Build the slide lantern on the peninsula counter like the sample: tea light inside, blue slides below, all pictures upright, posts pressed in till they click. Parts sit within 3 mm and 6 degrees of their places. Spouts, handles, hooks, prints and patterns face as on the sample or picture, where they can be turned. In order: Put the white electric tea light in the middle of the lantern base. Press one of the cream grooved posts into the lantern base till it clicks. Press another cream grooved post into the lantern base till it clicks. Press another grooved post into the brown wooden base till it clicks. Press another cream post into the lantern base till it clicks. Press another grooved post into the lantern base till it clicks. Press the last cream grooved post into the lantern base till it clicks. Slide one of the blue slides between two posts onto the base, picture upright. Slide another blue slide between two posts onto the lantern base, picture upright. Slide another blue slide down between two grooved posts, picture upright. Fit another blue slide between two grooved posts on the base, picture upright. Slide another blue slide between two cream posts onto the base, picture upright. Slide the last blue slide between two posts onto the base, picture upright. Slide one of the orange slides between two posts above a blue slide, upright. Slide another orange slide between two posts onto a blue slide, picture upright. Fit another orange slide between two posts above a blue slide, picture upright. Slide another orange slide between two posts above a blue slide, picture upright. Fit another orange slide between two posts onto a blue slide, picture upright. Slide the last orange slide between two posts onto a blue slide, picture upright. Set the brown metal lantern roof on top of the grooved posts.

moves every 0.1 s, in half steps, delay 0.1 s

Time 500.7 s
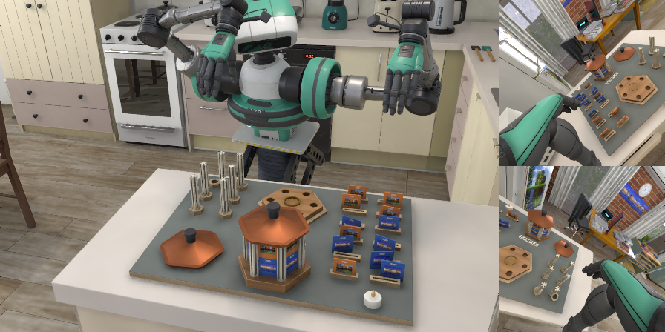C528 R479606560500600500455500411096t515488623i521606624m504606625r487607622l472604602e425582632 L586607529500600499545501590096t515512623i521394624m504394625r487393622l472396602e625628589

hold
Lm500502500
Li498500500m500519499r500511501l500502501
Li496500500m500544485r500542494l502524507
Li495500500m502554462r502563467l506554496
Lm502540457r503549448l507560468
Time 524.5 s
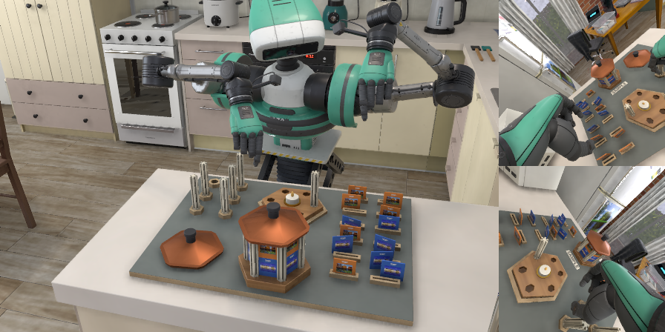C528 R495642524500600500525500403018t515524624i515570625m506543574r490541565l479539559e429608603 L567608516501600499532500595029t515484624i515423626m506457574r490460566l478461560e636612563

R432508520r500499501
R463512512
R486516504
R498512500
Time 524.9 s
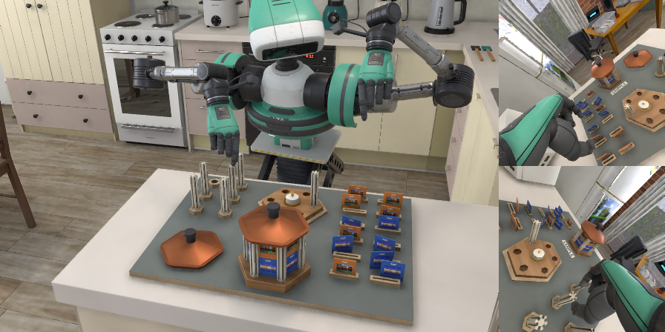C528 R483644528500600502525501403018t515524624i515570625m506543574r490540566l479539559e420612611 L566608516502600499532500595029t515484624i515423626m506457574r490460566l478461560e636612563

R500506500e500494502
hold
hold
hold
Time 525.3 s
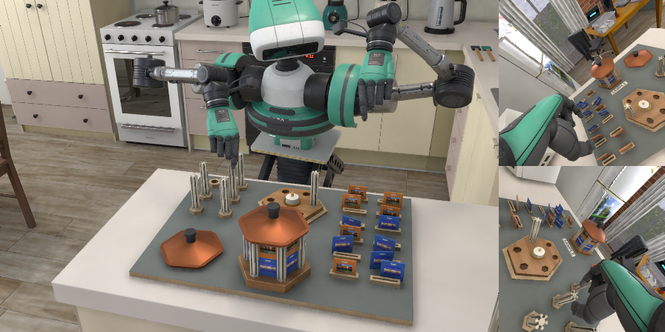C528 R483645528500600502525502403018t515524624i515570625m506543574r490540566l479539559e420612612 L566608516502600499532500595029t515484624i515423626m506457574r490460566l478461560e636612563

R502514502498498500500 L500500500
R502528502t500502500i500498500
R500534504t500504500i500496500
R500528502498500500500
Rt500504500i500496500
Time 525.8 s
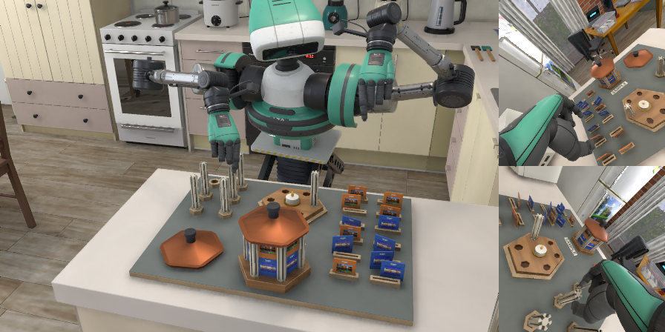C528 R484650528500600501526501403016t515525624i515569625m506543574r490540566l479539559e419613612 L566608516502600499532500595029t515484624i515423626m506457574r490460566l478461560e636612563

R500506500t500503500i501496500
Rt500503500i501496500
Rt500503500i500496500
Rt500503500i500496500
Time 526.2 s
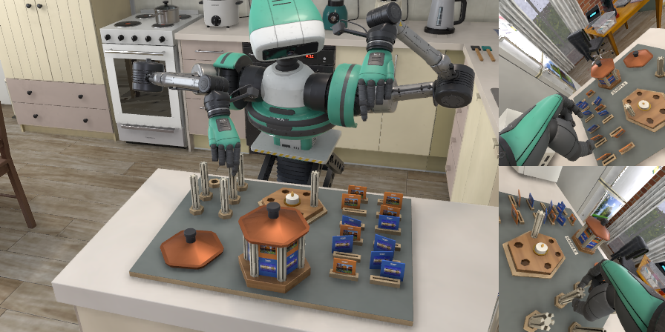C528 R484652528499600500526500403009t515530624i516564625m506543574r490540566l479539559e419614612 L566608516502600499532500595029t515484624i515423626m506457574r490460566l478461560e636612563

Rt500503500i500496500
Rt500499500i500499500
R500488500t500508497i501491497m500500499r500500499l500500499
R500472500t501517494i502483493m500500497r500500497l500500497
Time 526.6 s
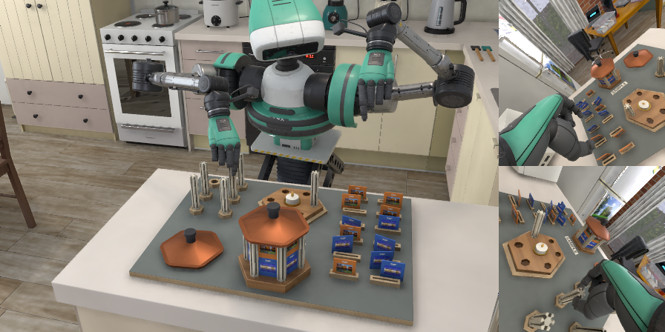C528 R484652528499600500526500403007t515531624i516561626m506543574r490540566l479539559e419614612 L566608516502600499532500595029t515484624i515423626m506457574r490460566l478461560e636612563

R513462492t502522492i504479491
R536464480m500500497r500500497l501500497
R564474464500502502500i503481492m500500497r500500497
R583482450m500500497r500500497l501501498
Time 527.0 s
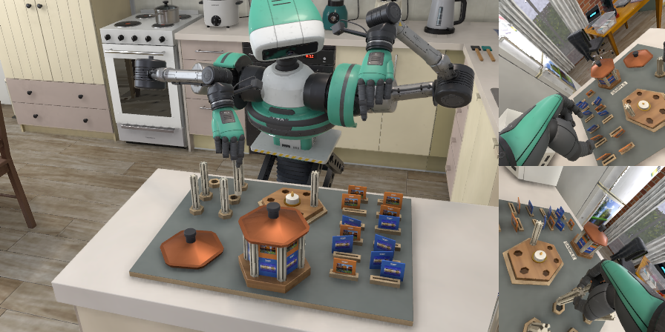C528 R488645525500600500526500403004t515533623i518559625m506543571r490540562l479540556e421612609 L566608516502600499532500595029t515484624i515423626m506457574r490460566l478461560e636612563

R596488443500502500500m500500497r500500497l500500498
R598490440500504498500
R598492442t503521493m500500497r500501497l500500498
R598494442498504500500
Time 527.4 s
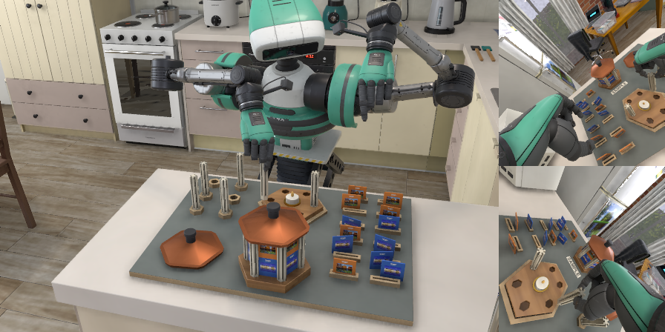C528 R507643514499600501524501403004t515533624i516559625m506544567r491540559l479540554e437608595 L566608516502600499532500595029t515484624i515423626m506457574r490460566l478461560e636612563

R591498447m500500497l500501498
R577502455r499501499
R553508468
R524516483t503521492m500501498r499501499l500501499
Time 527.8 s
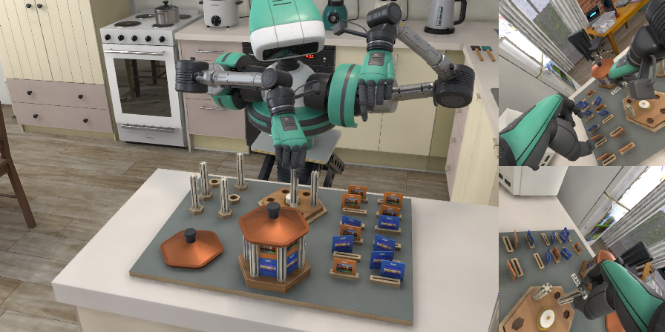C528 R524643504499600501523501403004t515533624i516559625m506544564r490541557l478541552e456607586 L567608516502600499532500595029t515484624i515423626m506457574r490460566l478461560e636612563

R506516495
hold
hold
hold
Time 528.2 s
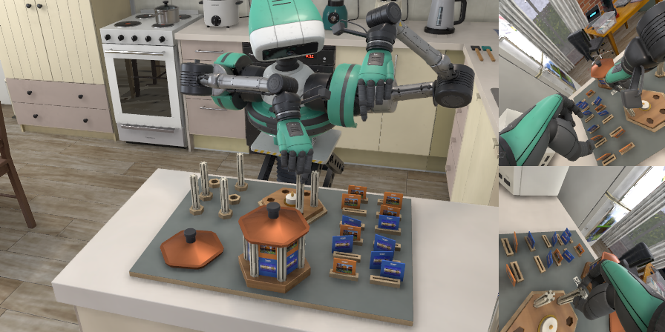C528 R526645503499600501522501403004t515533624i516560625m506545562r490542556l478542551e459609584 L566608516502600499532500595029t515484624i515423626m506457574r490460566l478461560e636612563

hold
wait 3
R500500500
R498504500500498498500
R498508500498496498500
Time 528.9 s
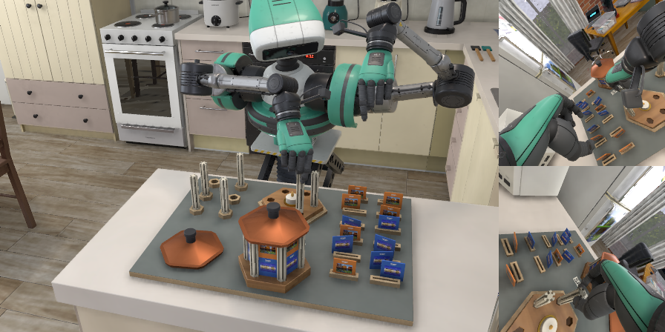C528 R526645503499600500522501403004t515533624i516560625m506545562r490542556l478542551e459609584 L566608516502600499532500595029t515484624i515423626m506457574r490460566l478461560e636612563

R498510500
R500510500
R500510500
R500510502
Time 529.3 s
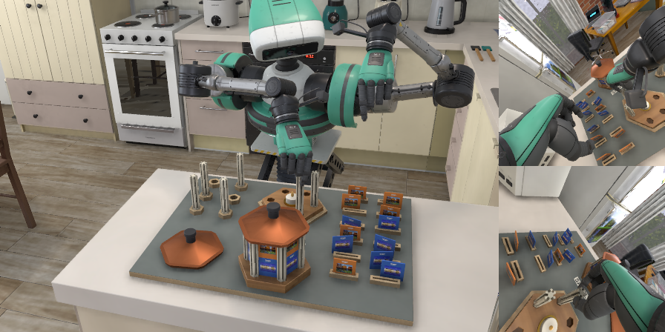C528 R526647502500600499524499403004t515533624i516560625m506545562r490542556l478542551e458610584 L566608516502600499532500595029t515484624i515423626m506457574r490460566l478461560e636612563

R500512502
R500512500e498496502
R500510500e500500500
R500508500e498502500
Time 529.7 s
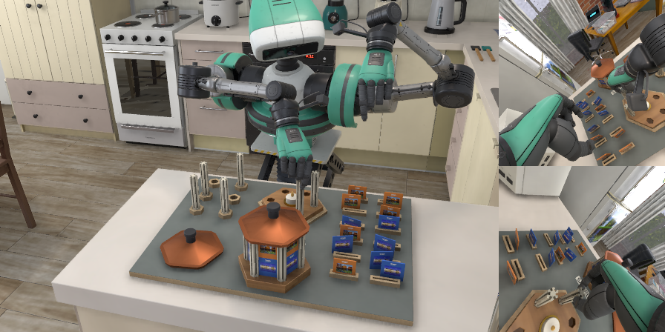C528 R526650502500600499524499403004t515533624i516560625m506545562r490542556l478542551e457610584 L566608516502600499532500595029t515484624i515423626m506457574r490460566l478461560e636613563

R500510502e498502500
R500516500
R500518500
R500522500
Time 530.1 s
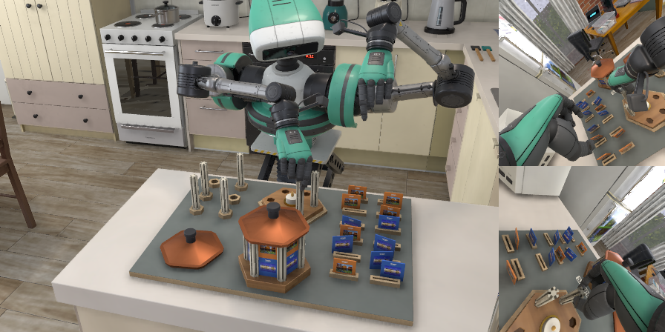C528 R526650503500600499524499403004t515534624i516560625m506545562r490542556l478542551e457610584 L566608516502600499532501595029t515484624i515423626m506457574r490460566l478461560e636612563

R500526500
R498528500
R498528500
R500502498502500500500
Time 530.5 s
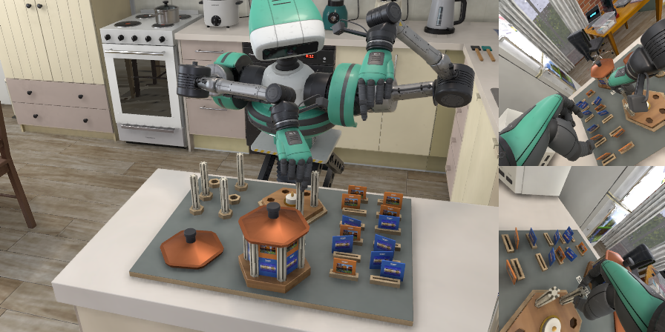C528 R526651503500600498524498403004t515534623i516560625m506545562r490542556l478542551e457610584 L566608517502600499532501595029t515484624i515423626m506457574r490460566l478461560e636612563

hold
hold
hold
hold
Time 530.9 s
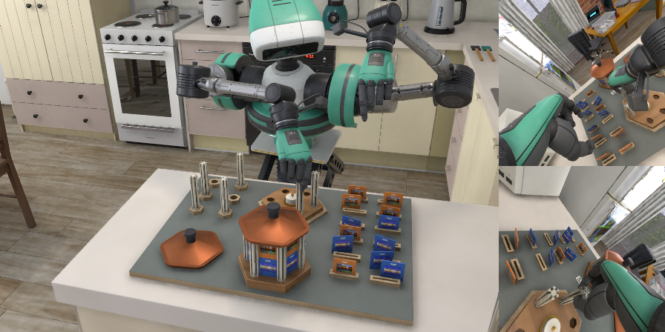C528 R526650502501600499524499403004t515534623i516560625m506545562r490542556l478542551e457610584 L566608516502600499532500595029t515484624i515423626m506457574r490460566l478461560e636613563

hold
R500506500502500502500t501513496i502487496r500501500
Rt500503499i500497499r500501500
Rt500499500i500501500r500499500
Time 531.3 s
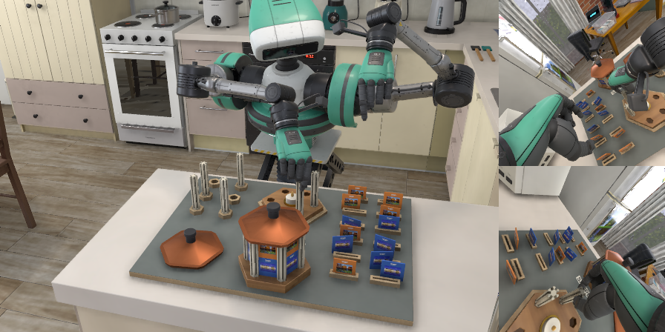C528 R526650503500600499524499403004t515533623i516561625m506545562r490542556l478542551e457610584 L566608516502600499532500595029t515484624i515423626m506457574r490460566l478461560e636612563

R500502500i500499500r500499500
R500484500i500501500
R496466500t500499500
R476458505500502500500t500494500i500506500m500500501r500500501l500500501
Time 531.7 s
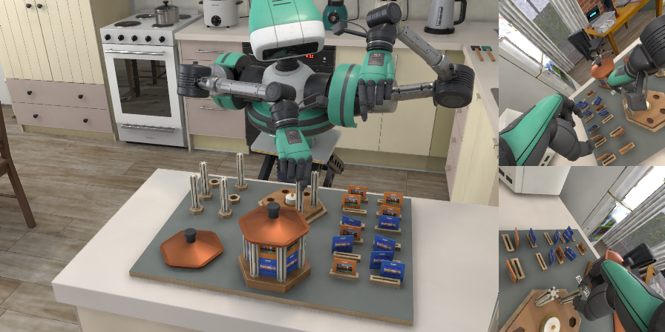C528 R526649503500600500524500403008t515531624i515563625m506545562r490541556l478542551e457610584 L566608516502600499532500595029t515484624i515423626m506457574r490460566l478461560e636612563

R449466510500508500500t500492500i500507500m500499505r500499502l500499503
R419478515500512500500m500497506r500499506l501497504
R399488518502514500500t500497500m500499508l500499504
R389492519502516502500t500500501m500500506l500500502
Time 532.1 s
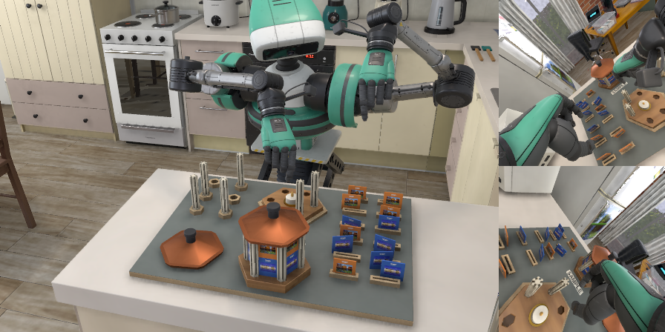C528 R514643505500600499518499402017t515524624i515569625m506542568r490540560l478539554e451607588 L567608516501600499532500595029t515484624i515423626m506457574r490460566l478461560e636612563

R389494519502516502500t500500501m500501505r500500502l501500502
R389496519502516502500m500500502r500500502l501500502
R393498518502514500500m500501502r500500502
R407502517502512500500r500500502l500500502
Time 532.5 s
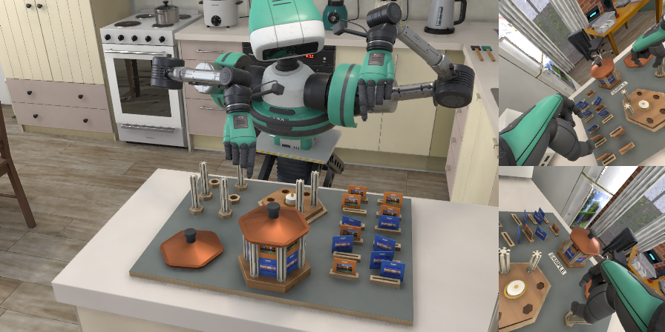C528 R489642509500600501506501400018t515524625i515570625m506543573r490540564l479540557e434607598 L567608516501600499532500595029t515484624i515423626m506457574r490460566l478461560e636612563

R427506512502510502500r500500502
R457514507
R482518504r500500501l501500501
R498514502500500500500
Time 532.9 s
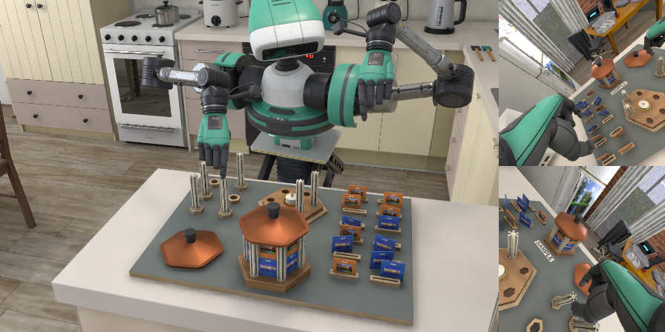C528 R479644511499600502502502400018t515524625i515570625m506544574r490540566l478539559e429609602 L566608516502600499532500595029t515484624i515423626m506457574r490460566l478461560e636612563

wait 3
L500500500
hold
hold
R500512500498502500500
R500526500498506498500t500504500i499499501
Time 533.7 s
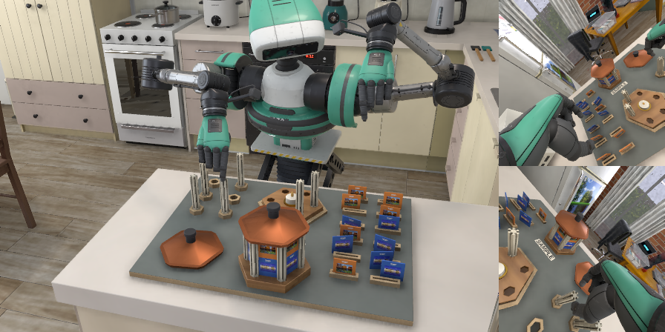C528 R479645511499600502502502400018t515524625i515570625m506544574r490540566l479539559e428610602 L566608516502600499532500595029t515484624i515423626m506457574r490460566l478461560e636612563

R500534502t500506500i499497501
R500528502500502500500i500495500
R500518502t500505500i500493500
Rt500505500i501493500
